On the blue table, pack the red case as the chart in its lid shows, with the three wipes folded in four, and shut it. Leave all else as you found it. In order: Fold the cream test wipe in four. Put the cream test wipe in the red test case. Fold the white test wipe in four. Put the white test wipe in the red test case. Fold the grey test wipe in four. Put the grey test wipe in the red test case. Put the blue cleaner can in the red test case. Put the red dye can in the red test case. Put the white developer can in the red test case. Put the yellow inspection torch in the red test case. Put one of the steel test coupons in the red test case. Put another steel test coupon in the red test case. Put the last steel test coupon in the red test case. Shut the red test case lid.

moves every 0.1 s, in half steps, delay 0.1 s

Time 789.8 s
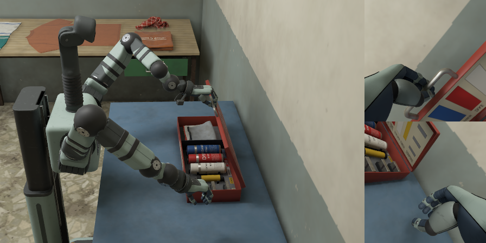C531 R522743527516599507589483541019t512523604i518555605m504555606r489555602e440655506 L538713636553584504416554493000t513463603i518457604m504461604r489459603e449664682

L483498501
L483498501
L483498501499500498500r501504498
L483498501
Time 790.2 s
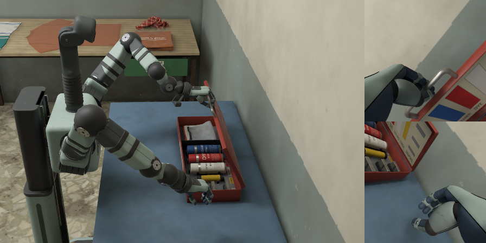C531 R522743527515599507589483541019t512523604i518555605m504555606r489555602e440655506 L536714636554584505416555493000t513463603i518457605m504461604r489459603e449664682

L483498501501500497500t501482492
L483500501
L483500501
L483500501499500498500
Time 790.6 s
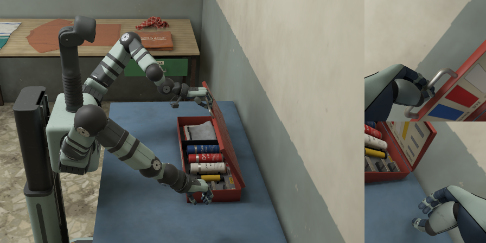C531 R522743527515599507589483541019t512523604i518555605m504555606r489555602e440655506 L534715636556583505417556493000t513463603i518457605m504461604r489459603e449664682

L485500500
L483500501501500497500
L482500499
L485500500
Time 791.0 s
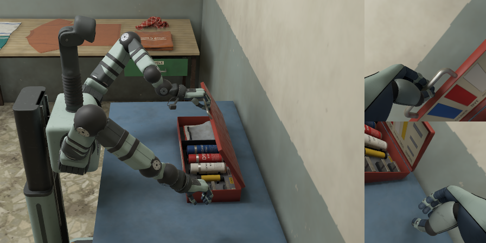C531 R522743527515599507589483541019t512523604i518555605m504555606r489555602e440655506 L531716636557582504418557494000t513463604i518457605m504461604r489459603e448663682

L483500501499498498500
L483500501
hold
hold
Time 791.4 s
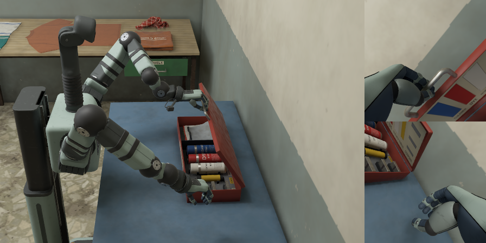C531 R522743527515599507589483541019t512523604i518555605m504555606r489555602e440655506 L529717636558581505419558493000t513463604i518457605m504461604r489459603e448663681

hold
L494498501
L496500502
L498502501
L499504503
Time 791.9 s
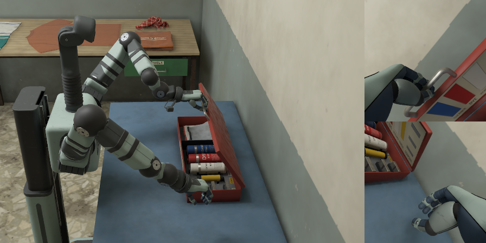C531 R522743527516599507589483541019t512523604i518555605m504555606r489555602e440655506 L529718636558581505419558493000t513462603i518456605m504461604r489460602e448663681

L499504503
Lt502485493
L498502501500500500500
Li498510496m500504498
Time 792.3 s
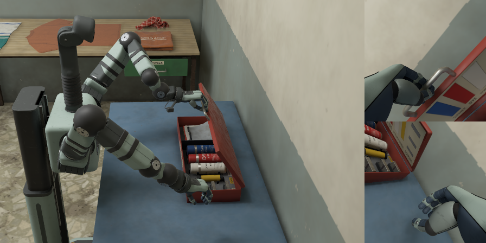C531 R522743527516599507589483541019t512523604i518555605m504555606r489555602e440655506 L530718636558581505419558493000t513461603i518456605m504461604r489461602e449663681

L498500501
hold
L503498501 B498500500
L505498502i500511495 B496500500
L506498504 B495500500
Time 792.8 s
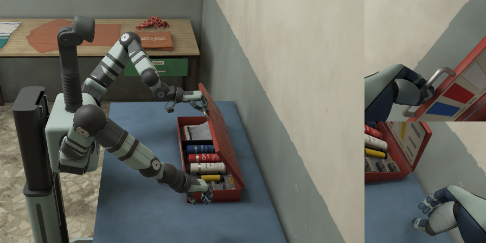C531 R522743527516599507589483541019t512523604i518555605m504555606r489555602e440655506 L530719636558581505419558493000t512461603i517456605m504461604r490461602e449664681

L510498502 B494500500
L514498502 B493500500
L514498502 B492500500
L517498503 B490500500
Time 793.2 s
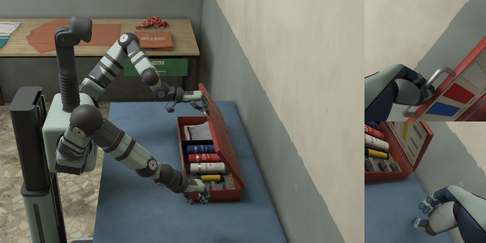C531 R519743526516599507589483541019t512523604i518555605m504555606r489555602e437655506 L530719636558581505419558493000t513461603i518456605m504461604r490462602e447665681

L520498504e513516505 B489500500
L521498503e515518504 B488500500
L524498504e513512499 B487500500
L526498503 B487500500
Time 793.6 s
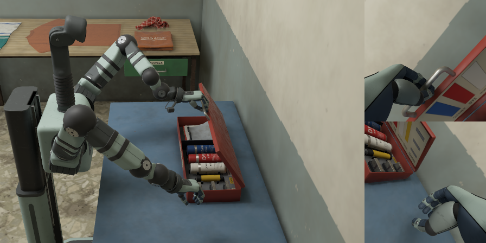C531 R514743526516599507589483541019t512523604i518555605m504555606r489555602e432655505 L530719636558581505419558493000t513461603i518456605m504461604r490462601e445667681

L526498503 B486500500
L529498504 B485500500
L530498504 B485500500
L530498504 B484500499
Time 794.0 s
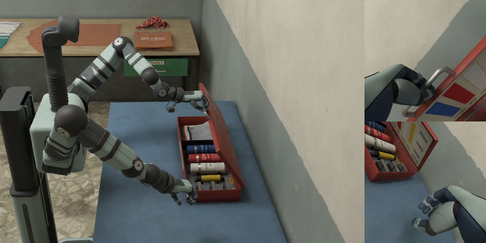C531 R508743526516599507589483541019t512523604i518555605m504555606r489555602e426655505 L530719636558581505419558493000t513461603i518456605m504461604r490462601e440669680

L530498504 B483500499
L530498504 B483500500
L530498504 B484500500
L532498503 B484501500
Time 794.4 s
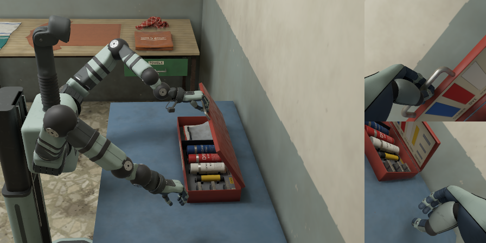C531 R500743525516599507590483541019t512523604i518555605m504555606r489555602e419655504 L531719636558581505419558493000t512461603i518456605m504461604r490462601e436670678

L532498503 B484501500
L530498504 B484500500
L529498504 B484500500
L528498503 B485500500
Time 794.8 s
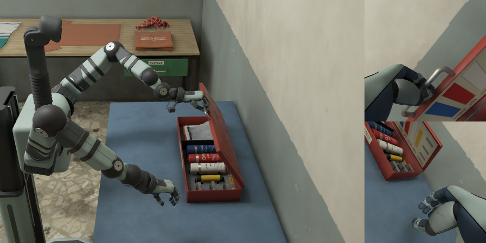C531 R493743524516599507590483541019t512523604i518555605m504555606r489555602e411655504 L531719636558581505419558493000t513461603i518456605m504461604r490462601e432672675

L526498503 B486500500
L527498505 B486500500
L526498503 B487500500
L521498503 B488500500
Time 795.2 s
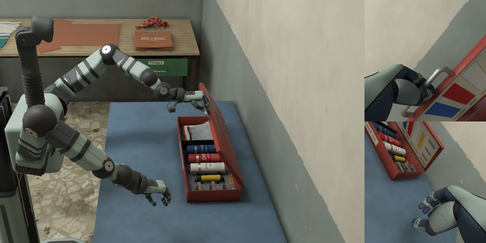C531 R487743524516599507590483541019t512523604i518555605m504555606r489555602e405655503 L531719636558581505419558493000t513461603i518456605m504461604r490462601e428674672

L521496503 B488500500
L519498502 B489500500
L514498502 B491500500
L512498503 B493500500
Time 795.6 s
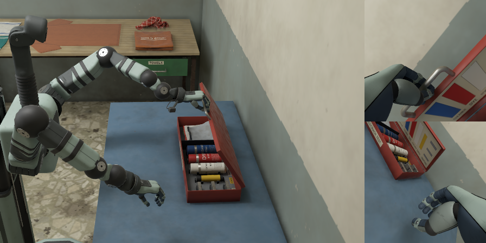C531 R482743523516599507590483541019t512523604i518555605m504555606r489555602e400655503 L531719636558581505419558493000t513461603i518456605m504461604r490462601e425676669

L512498503 B493500500
L510498502 B494500500
L505498502 B496500500
B498500500
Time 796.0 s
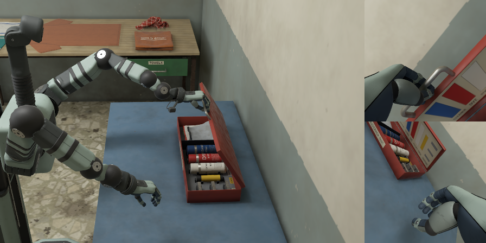C531 R479743523516599507590483541019t512523604i518555605m504555606r489555602e397655503 L531719636558581505419558493000t512461603i518456605m504461604r490462601e424677667

L501498502
hold
hold
L496494502
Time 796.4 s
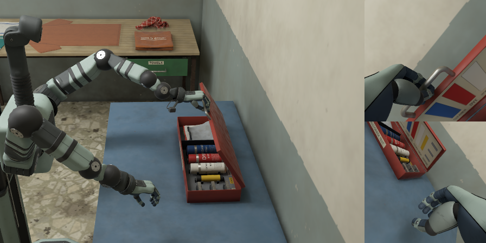C531 R478743523516599507590483541019t512523604i518555605m504555606r489555602e396655503 L532719636558581505419558493000t513461603i518456605m504461604r490462601e423677666

L494496501
L489498501
L485500500499500498500
L486502502
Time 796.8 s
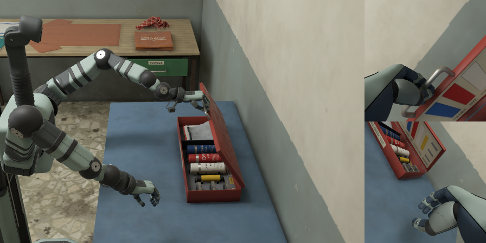C531 R478743523516599507590483541019t512523604i518555605m504555606r489555602e396655503 L531719635558581505419558493000t513461603i518456605m504461604r490462601e423677667

L487502501
L487502500501500497500
L487502500
L487502501
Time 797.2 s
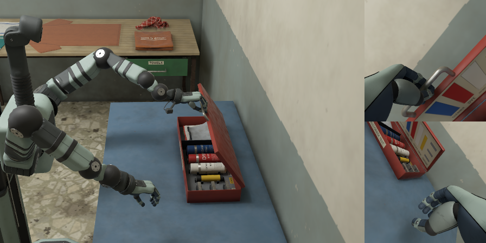C531 R478743523516599507590483541019t512523604i518555605m504555606r489555602e396655503 L529720635559580505420560493000t513461603i518456605m504461604r490462601e422677668

L487502501
L487504501
L487506501499500498500
L487504501501500497500
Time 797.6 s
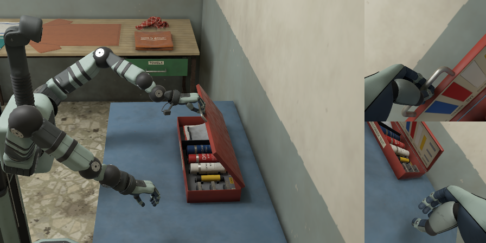C531 R478743523516599507590483541019t512523604i518555605m504555606r489555602e396655503 L527721635560580505420560494000t513461603i518456605m504461604r490462601e421676670

L487504501501500497500
L487504501
L487506501499500498500
L487506501
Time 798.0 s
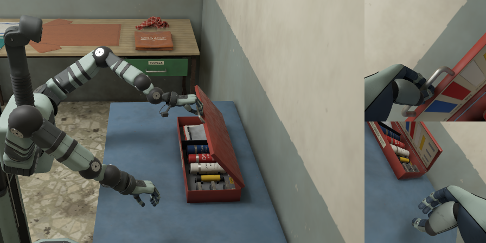C531 R478743523516599507590483541019t512523604i518555605m504555606r489555602e396655503 L524723635561579505421561494000t513461603i518456605m504461604r490462601e421676671

L487506501499500498500
L489504501
L489506501501500497500
L489506501
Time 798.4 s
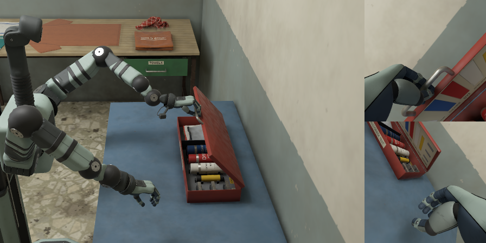C531 R478743523516599507590483541019t512523604i518555605m504555606r489555602e396655503 L522724635562578505422562494000t513461603i518456605m504461604r490462601e420676672

L489506501
L489506501499500498500
L489506501
L489506501
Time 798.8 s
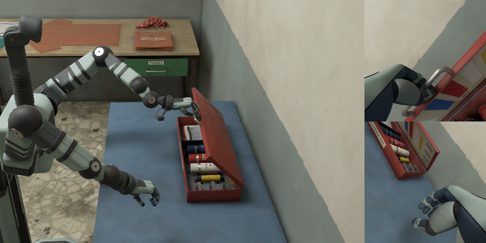C531 R478743523516599507590483541019t512523604i518555605m504555606r489555602e396655503 L521726635563577505423564494000t513461603i518456605m504461604r490462601e420677673

L489506501501500497500
L489506501
L489506501
L490506502499500498500
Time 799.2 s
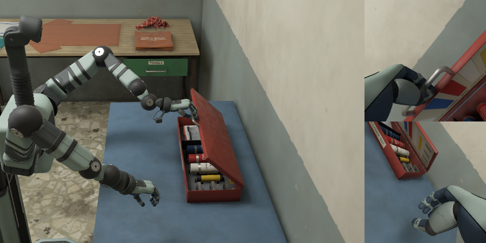C531 R478743523516599507590483541019t512523604i518555605m504555606r489555602e396655503 L519728635564576505424565494000t513461603i518456605m504461604r490462601e420677673

L489506501
L489508501499500498500
L489508501
L490506502501500497500
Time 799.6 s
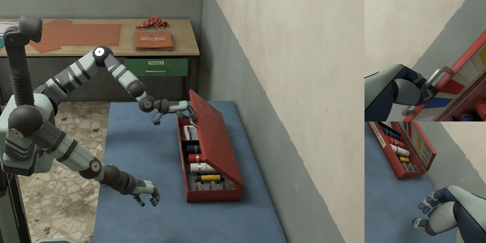C531 R478743523516599507590483541019t512523604i518555605m504555606r489555602e396655503 L517730634565576505425566494000t513461603i518456605m504461604r490462601e420677674

L492506502
L491506500
L491506500499498498500
L490508502
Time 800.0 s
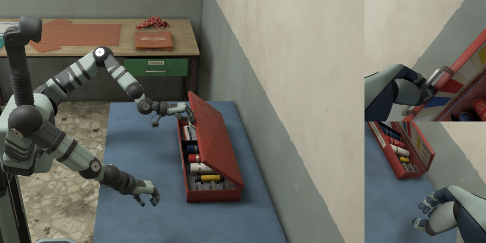C531 R478743523516599507590483541019t512523604i518555605m504555606r489555602e396655503 L516732634566575505425566495000t513461603i518456605m504461604r490462601e420678675

L489508501501500497500
L491506500
L491506500499500498500
L492508502499500498500
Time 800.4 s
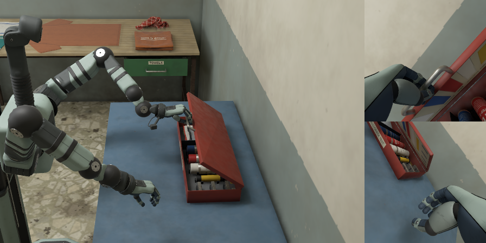C531 R478743523516599507590483541019t512523604i518555605m504555606r489555602e396655503 L514734634567574506427568494000t513461603i518456605m504461604r490462601e420679675

L490508502
L489508501501500497500
L492508502
L492508502499500498500
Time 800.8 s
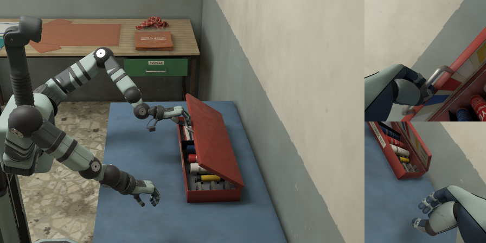C531 R478743523516599507590483541019t512523604i518555605m504555606r489555602e396655503 L512736634569572506428569494000t513461603i518456605m504461604r490462601e421679675

L492506502499500498500
L492508502
L492508502499500498500
L491508500e503510503
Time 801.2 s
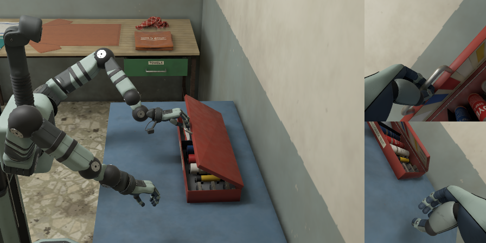C531 R478743523516599507590483541019t512523604i518555605m504555606r489555602e396655503 L511738634569572506428570494000t513461603i518456605m504461604r490462601e421680675

L492508502501500497500e503510503
L492508502
L492508502
L494508501499500498500
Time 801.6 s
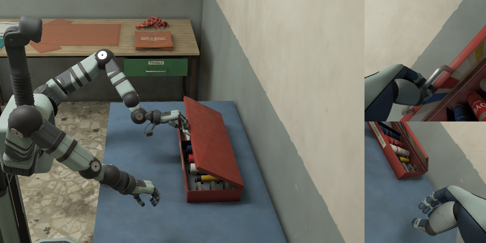C531 R478743523516599507590483541019t512523604i518555605m504555606r489555602e396655503 L510740634571571506430571494000t513461603i518456605m504461604r490463601e422681676

L494508501
L491508500499500498500
L491508500501500497500
L494508501501500497500
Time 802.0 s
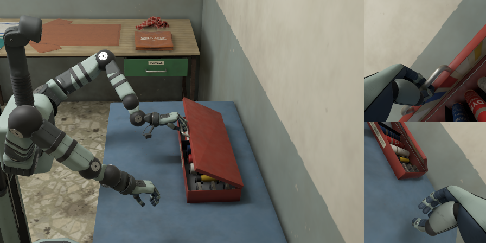C531 R478743523516599507590483541019t512523604i518555605m504555606r489555602e396655503 L509742634571570506430572494000t513461603i518456605m504461604r490463601e422682676

L494508501
L494508501499500498500
L494508501
L494508501499500498500
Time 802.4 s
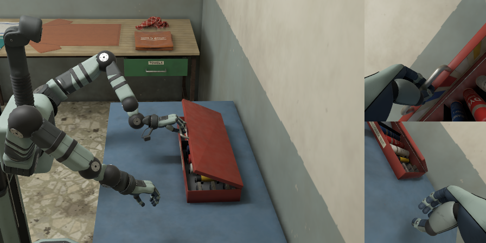C531 R478743523516599507590483541019t512523604i518555605m504555606r489555602e396655503 L508744634573569506432573494000t513461603i518456605m504461604r490463601e423683675

L494508501501500497500
L494508501
L494510501499500498500
L494510501499500498500
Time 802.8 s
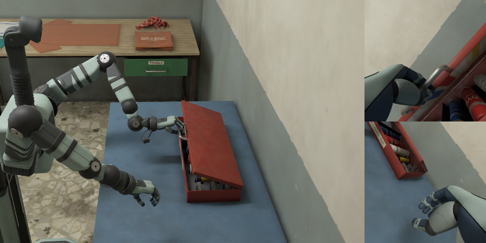C531 R478743523516599507590483541019t512523604i518555605m504555606r489555602e396655503 L507747634573568506433574495000t513461603i518456605m504461604r490463601e424683674

L494508501501500497500
L494508501
L494508501499500498500
L494508501
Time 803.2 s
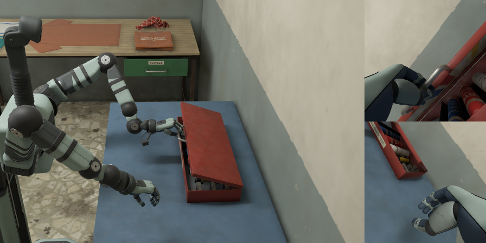C531 R478743523516599507590483541019t512523604i518555605m504555606r489555602e396655503 L506749634575566506434575495000t513461603i518456605m504461604r490463601e425684672

L494508501501500497500
L496508500
L496508500
L494510501499500498500
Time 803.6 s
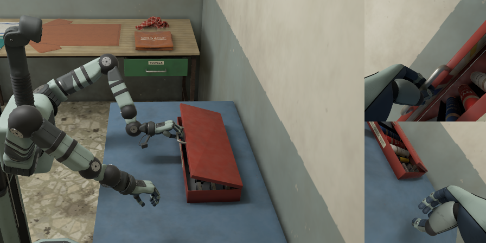C531 R478743523516599507590483541019t512523604i518555605m504555606r489555602e396655503 L505751634576565506435576495000t512461603i518456605m504461604r490463601e426685670

L494510501
L496508500499500498500
L496508502
L496510500501500497500
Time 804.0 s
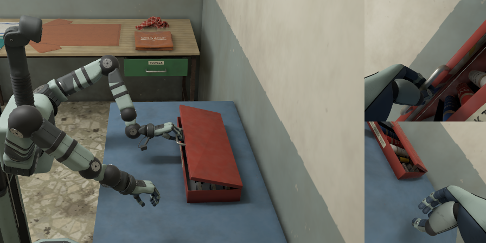C531 R478743523516599507590483541019t512523604i518555605m504555606r489555602e396655503 L504754634576564506436577495000t512461603i518456605m504461604r490463601e427685669

L496508500
L496508500t502489495i499508497m500502499
L495508503499500498500t501498499i499502499m500500501r500499501
L495510503t500502500i500501500m500499501r500498501
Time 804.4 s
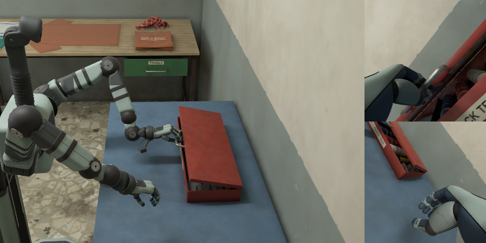C531 R478743523516599507590483541019t512523604i518555605m504555606r489555602e396655503 L504756633577563506437577495000t512461603i518456605m503461604r490463601e428686667

L496510500501500497500i500501500r500499501
L496510500i500501500
L496508500499500498500
L496508500499500498500
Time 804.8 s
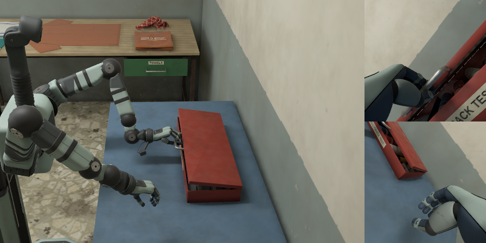C531 R478743523516599507590483541019t512523604i518555605m504555606r489555602e396655503 L503759633578562506438578495000t513465604i518456605m503461605r490461602e429687664

L496508500
L496508500499500498500i500501499
L495510503t499498499
L496506502501500497500i499502499
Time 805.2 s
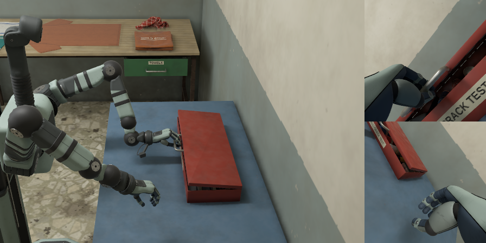C531 R478743523516599507590483541019t512523604i518555605m504555606r489555602e396655503 L503761633579561506439579495000t513465603i518456605m504461605r490462602e430689662

hold
L496498502500500500500
Lt499497500
hold
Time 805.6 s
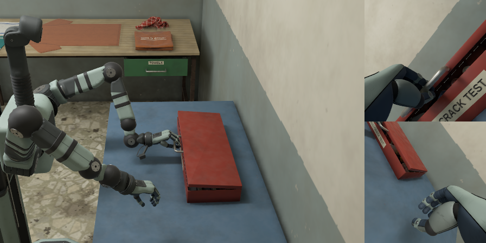C531 R478743523516599507590483541019t512523604i518555605m504555606r489555602e396655503 L503762633580560506440580495000t513465603i517456605m504461605r490462602e431690661

L498498501
L498500501
L498502501
L498504501499500498500
L498504501
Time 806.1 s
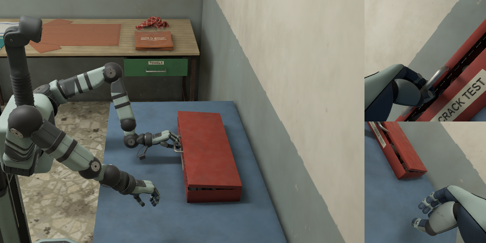C531 R478743523516599507590483541019t512523604i518555605m504555606r489555602e396655503 L502763633580560506440580495000t512465604i517456605m503461605r490462602e431690661

L498504501
L496504502
L496506502501500497500
L498506501
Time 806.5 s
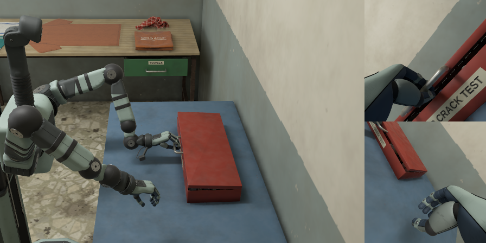C531 R478743523516599507590483541019t512523604i518555605m504555606r489555602e396655503 L502764633580559506441580495000t512465604i517456605m503461605r490462602e431691660

L498506501
L498504501499500498500
L498506501
L498506501
